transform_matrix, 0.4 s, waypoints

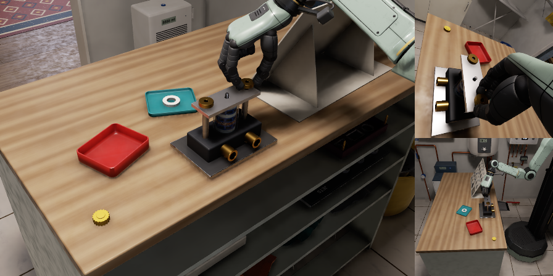R 602 -25 150, 0 -1 -100, 75 66 0, 20, tips 19 36 149, 30 74 149, 9 76 150, -13 52 68. Camera 208 685 628, 45 -64 -62, -81 -58 2
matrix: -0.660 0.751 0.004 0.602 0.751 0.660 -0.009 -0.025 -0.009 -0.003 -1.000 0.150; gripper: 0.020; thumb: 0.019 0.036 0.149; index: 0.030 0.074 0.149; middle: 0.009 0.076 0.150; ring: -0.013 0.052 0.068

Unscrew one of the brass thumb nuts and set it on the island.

matrix: -0.959 0.282 -0.002 0.603 0.282 0.959 0.002 -0.024 0.002 0.001 -1.000 0.151; gripper: 0.006; thumb: 0.019 0.038 0.149; index: 0.030 0.073 0.149; middle: 0.009 0.075 0.150
